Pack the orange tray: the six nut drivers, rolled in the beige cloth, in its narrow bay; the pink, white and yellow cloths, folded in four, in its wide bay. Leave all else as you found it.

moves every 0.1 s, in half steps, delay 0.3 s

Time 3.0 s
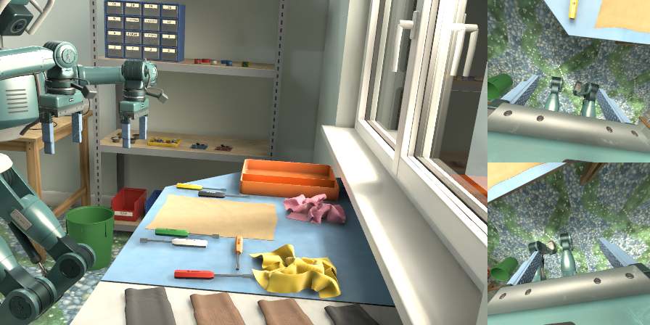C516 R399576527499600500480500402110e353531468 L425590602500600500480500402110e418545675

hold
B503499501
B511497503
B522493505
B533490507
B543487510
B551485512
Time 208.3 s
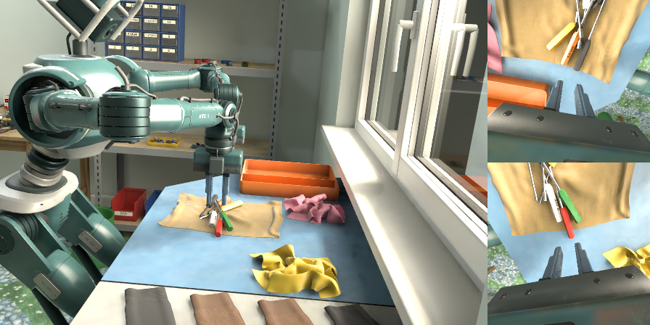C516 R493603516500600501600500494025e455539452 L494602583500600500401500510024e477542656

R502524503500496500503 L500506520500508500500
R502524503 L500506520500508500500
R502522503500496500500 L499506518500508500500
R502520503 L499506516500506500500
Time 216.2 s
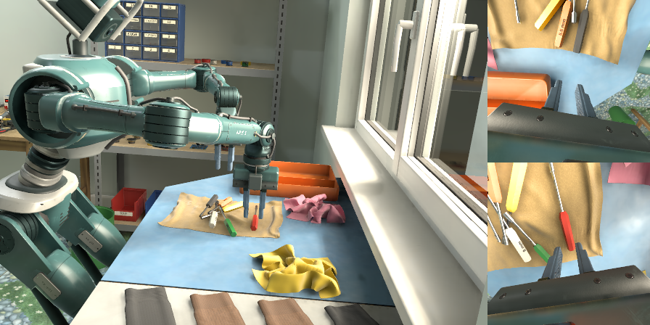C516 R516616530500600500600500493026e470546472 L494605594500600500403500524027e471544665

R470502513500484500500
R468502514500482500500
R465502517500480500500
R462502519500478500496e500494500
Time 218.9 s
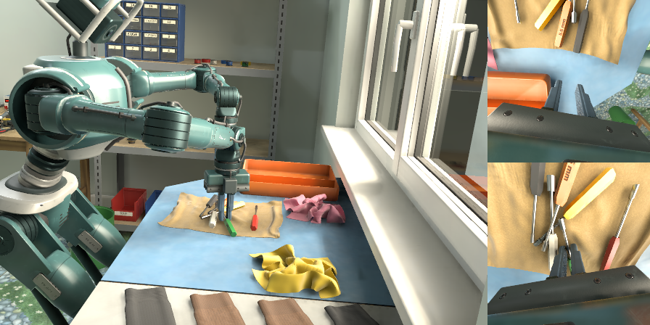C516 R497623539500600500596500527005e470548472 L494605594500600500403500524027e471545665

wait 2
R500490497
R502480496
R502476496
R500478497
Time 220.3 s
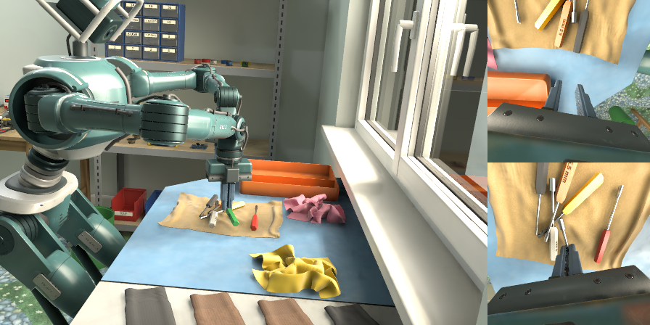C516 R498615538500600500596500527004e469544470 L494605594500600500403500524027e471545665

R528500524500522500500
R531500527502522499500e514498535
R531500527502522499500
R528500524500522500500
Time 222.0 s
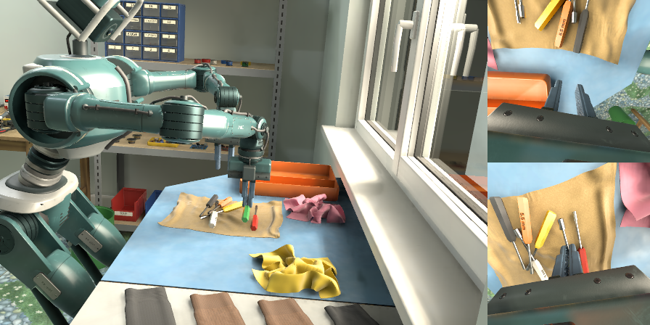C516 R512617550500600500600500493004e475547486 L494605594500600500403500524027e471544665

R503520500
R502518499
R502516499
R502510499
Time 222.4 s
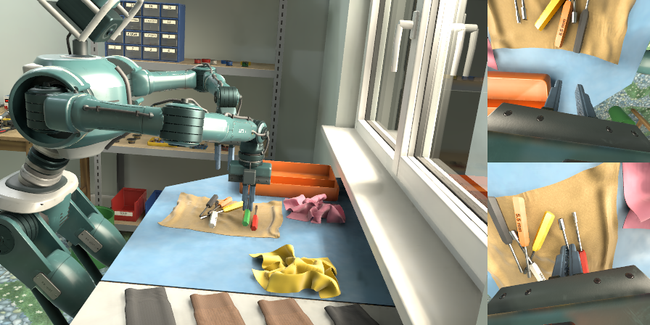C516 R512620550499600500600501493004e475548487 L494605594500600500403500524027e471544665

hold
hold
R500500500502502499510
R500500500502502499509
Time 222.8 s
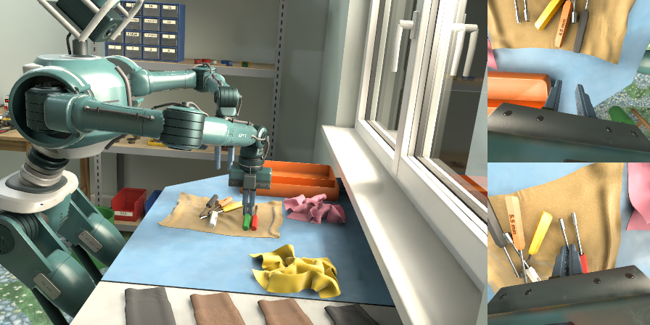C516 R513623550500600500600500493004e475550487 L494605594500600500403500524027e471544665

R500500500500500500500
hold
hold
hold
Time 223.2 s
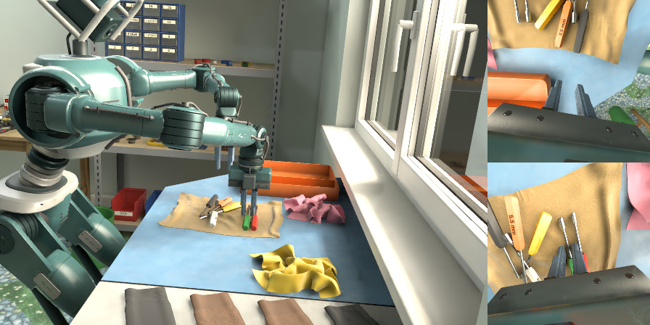C516 R513623550500600500600500492013e475550487 L494605594500600500403500524027e471544665

R500490500
R499478498 L500500497
R499472496e500480493 L499500496
R499476496e498482494 L498500494
R500478497e498488494 L500500493
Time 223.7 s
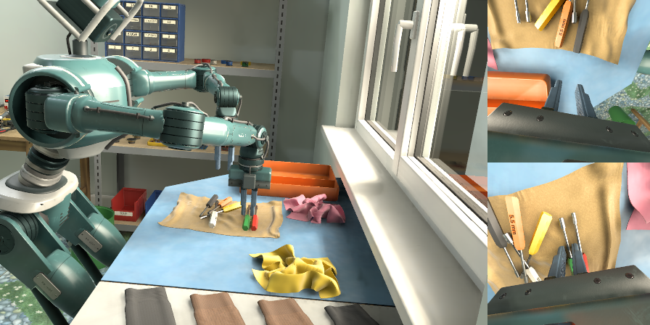C516 R513622550500600500600500493013e475550487 L494605594500600500403500524027e471544665

R499480496e498488494 L500500493
R496484488 L501500492
R493490480500500500503 L502504489500502500500
R489492473 L502506483
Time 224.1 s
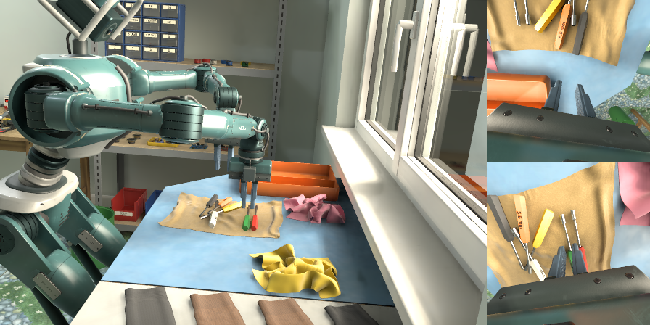C516 R513617549500600500600500493013e475547486 L493605593500600500403500524027e472544664

R482492466 L503508480500502500500
R478494459 L504510479
R476494453 L505512476500502500500
R472494446 L505514476500502500500
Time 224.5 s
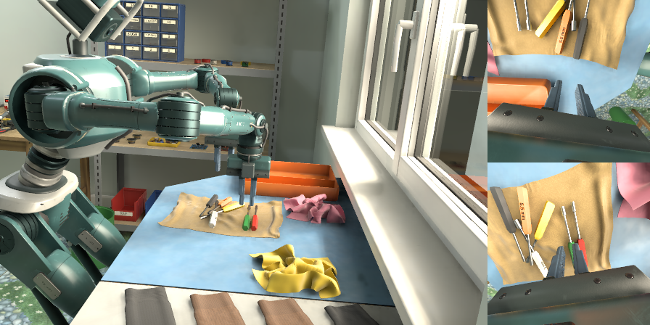C516 R511614545500600500600500493016e473545481 L494605590500600500403500525027e473544662

R468494441500500500505e472488446 L505514474500504500500
R466496438 L507516472
R465496434498500501503 L507516470500502500500e516502468
R464496429 L507518467500504500500
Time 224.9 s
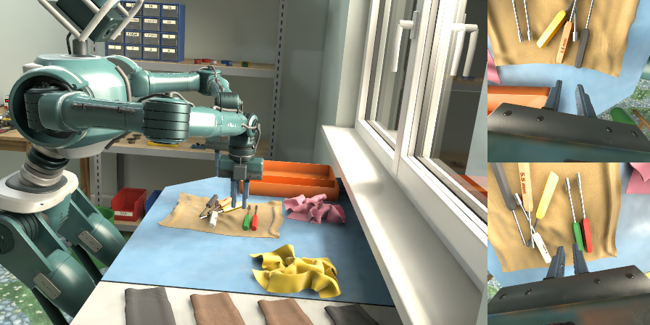C516 R505612535500600500600500493016e469544470 L495608585500600500404500527027e476546657

R461498426 L507518467
R456500423 L507520467500504500500
R459498426 L507518467
R476498455 L505512481
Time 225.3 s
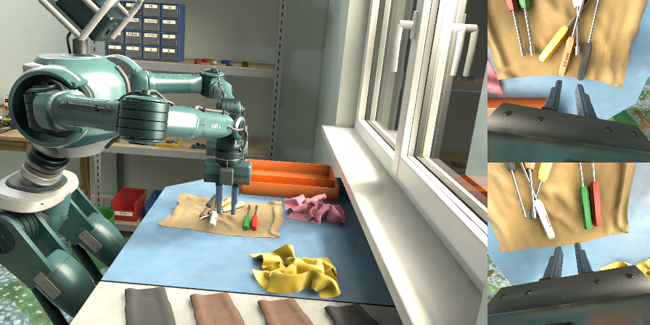C516 R498611521500600500600500493023e460541457 L496612578500600500404500529027e479547650

R492500486501500502503 L502504493
hold
R501500502500500500500
hold
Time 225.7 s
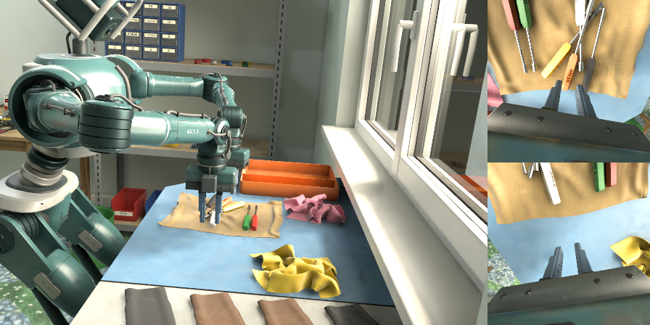C516 R489611506500600500600500493023e448542445 L497615572500600500405500531027e482549644

R500500500
L501500502500502500500
hold
L500500500
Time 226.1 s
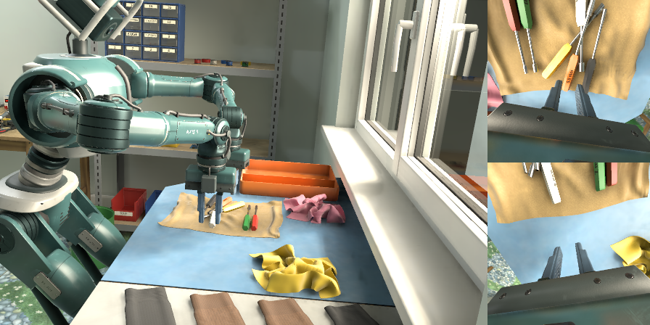C516 R489611506500600501600500493026e448542445 L497615572500600500405500531027e482550644

L500502500
L500508500
L500518500
L500524500500502500500
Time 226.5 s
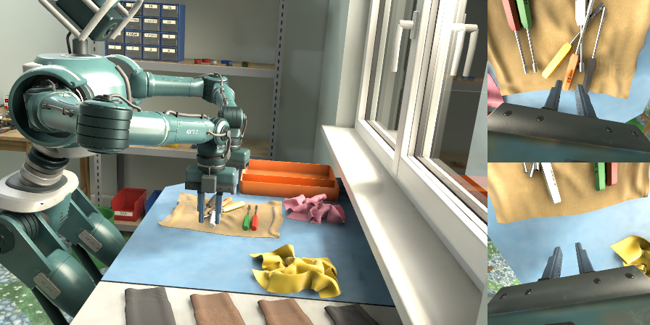C516 R489611506500600500600500493026e448542445 L498615572500600500405500532027e482550644

L500524500
L500522500
L500520500
L500512500
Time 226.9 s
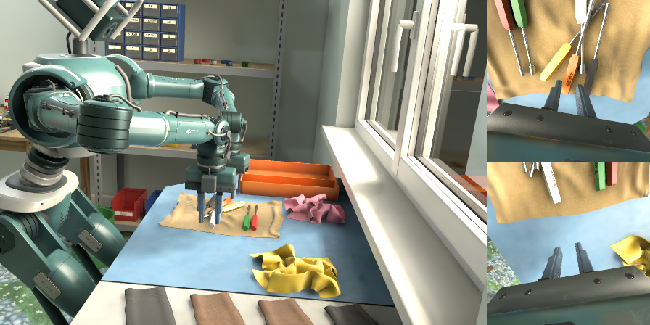C516 R489611506500600500600500493026e448542445 L498619572500600500405500533027e482551644

hold
hold
L500500500500502500473
hold
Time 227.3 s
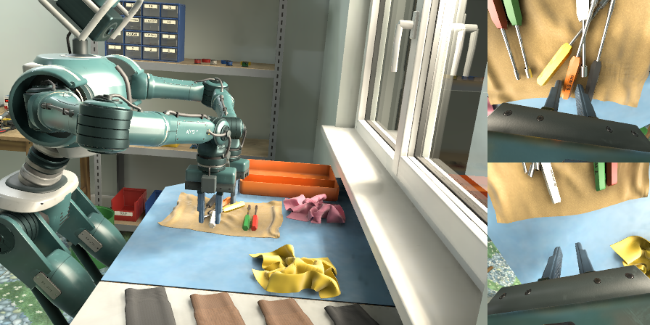C516 R489611506500600500600500493026e448542445 L498623572500600500405500533027e482554643

hold
hold
hold
hold
hold
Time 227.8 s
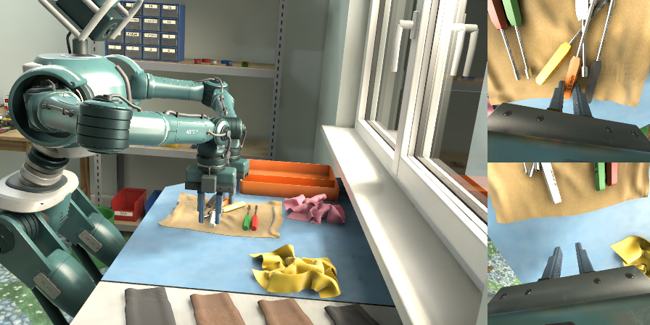C516 R489611506500600500600500493026e448542445 L498623572500600500406500533016e482554643

L502486499
L502472499
L503466500
L504470499
L506476501
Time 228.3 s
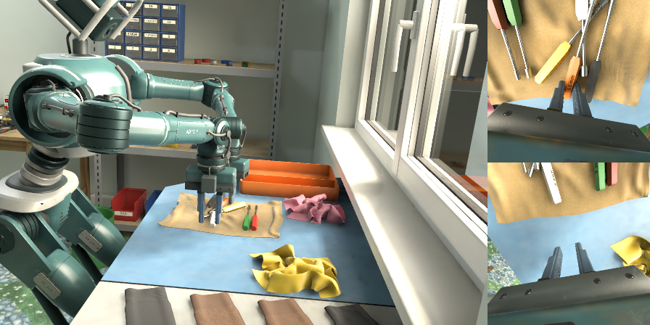C516 R489611506500600500600500493026e448542445 L498622572500600500406500533016e482553643

L507482500500498500500e502482499
L514490495500496500500
L520494490502492499500
L526498485503488500500
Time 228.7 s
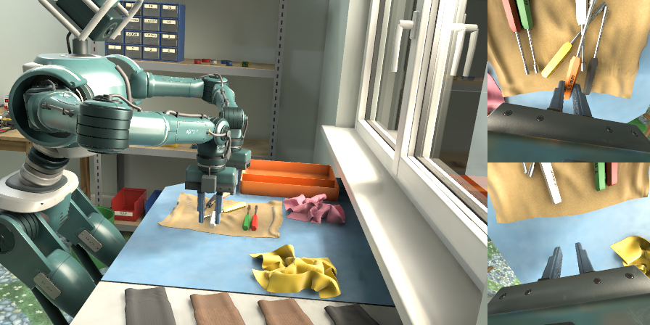C516 R489611506500600501600500493026e448542445 L499615572500600500406500533016e482550644

L534498482503486500500
L537500479502484499500
L538500481503482498500
L537498482504482499500
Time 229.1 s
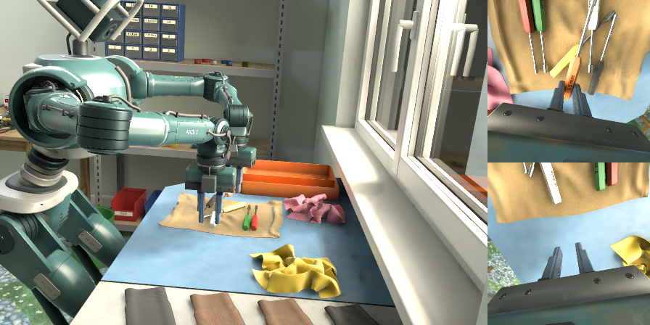C516 R489611506500600500600500493026e448542445 L503614570500600501404500528016e483548640

L534498482502484499500
L528498484502488499500
L520500487502490499500
L510504493
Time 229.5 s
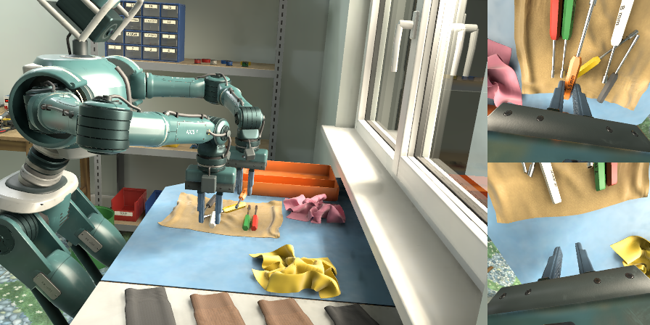C516 R489611506500600500600500493026e448542445 L511614566500600504401499515016e485549632

L503510498
L501516502
L501520502
L500524500
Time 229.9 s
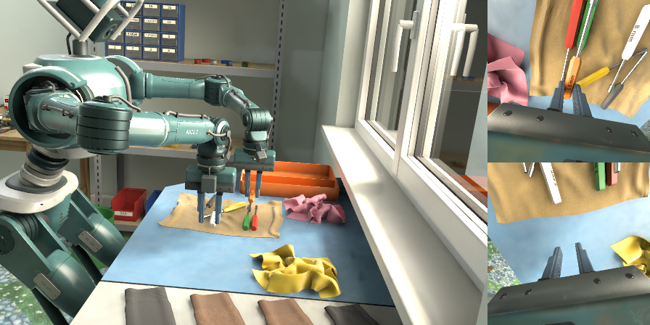C516 R489611506500600500600500493026e448542445 L516614563500600505400500508016e485549628

L500524500
L500514500
hold
hold
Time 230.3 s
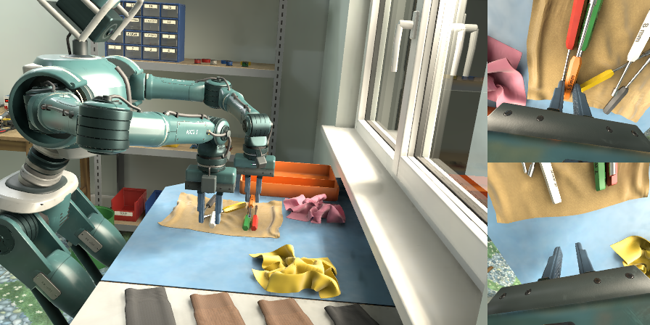C516 R489611506500600500600500493026e448542445 L516617563500600505400500508016e485552627

L500500500500500500510
L500500500500500500507
hold
hold
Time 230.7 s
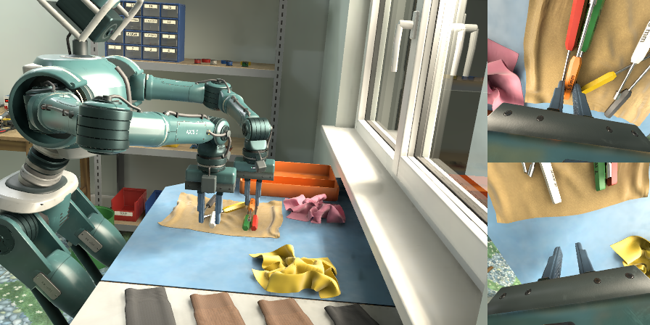C516 R489611506500600500600500493026e448542445 L516620563500600505400500508016e485553627

hold
hold
L498490501500504500500
L497482500500506500500
L497480500498508501500
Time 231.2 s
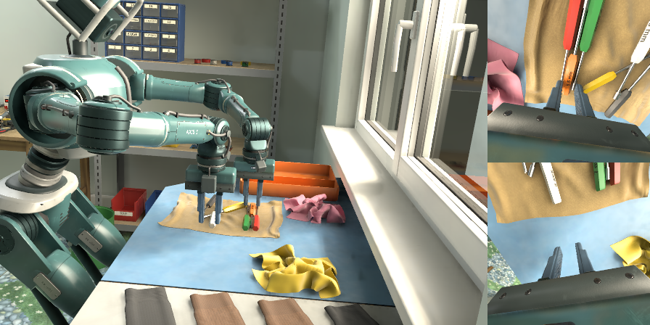C516 R489611506500600500600500493026e448542445 L516620563500600505400500508023e485553627

L497482500498510501500
L496484501498512501500e499484508
L496486501498514501500
L494492502500514500500
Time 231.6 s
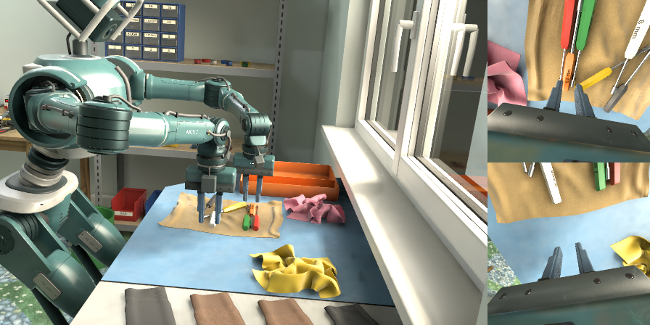C516 R489611506500600501600500493026e448542445 L515616563500600504401500513023e485551628

L490498500500516500500
L490500500498520501500
L490500500498522501503
L487502500498522501500
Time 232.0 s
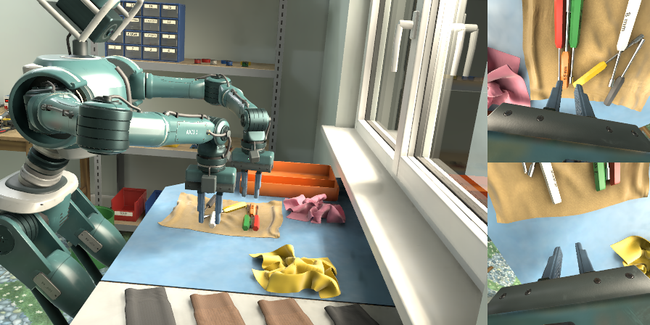C516 R489611506500600501600500493026e448543445 L514614563500600504403500523023e485549629

L484502499498524501500
L484502502498526501500
L483504501497528500500
L483504501497528500500
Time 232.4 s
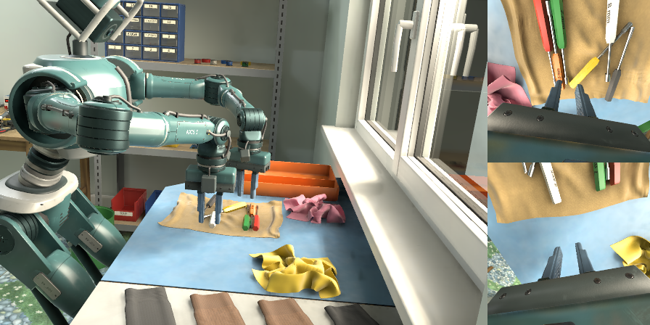C516 R489611506500600501600500493026e448543445 L512614563500600502407499537026e485549631

L481504502500530500500
L480506500500530500500
L480506500498528501500
L488504501498518501500
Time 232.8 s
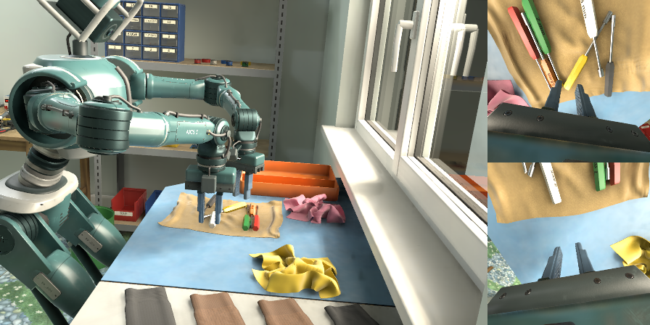C516 R489611506500600501600500493026e448543445 L507615563500600501419500558026e484550633

hold
Le500492500
L500500500500500500500
hold
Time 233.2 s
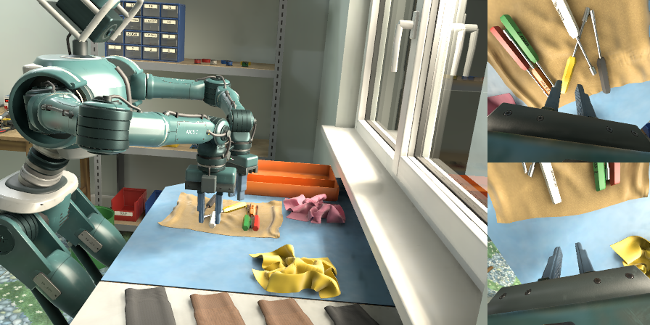C516 R489611506500600500600500493026e448543445 L504616564500600500429500571026e484551635

L500502500
L498508497500502500500
L498516494
L498522494500502500500
